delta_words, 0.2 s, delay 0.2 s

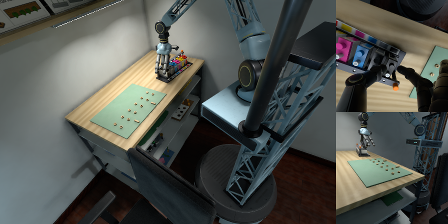R -78 672 1171, -3 100 -6, -30 -6 -95, 26, tips 0 -26 175, 30 122 159, 0 24 178, -30 122 159. Base. Camera 1606, -7 70 71, 100 9 0

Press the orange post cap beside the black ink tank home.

R right 1 up 27 open 1t500500500i500502498m500500501r500502498
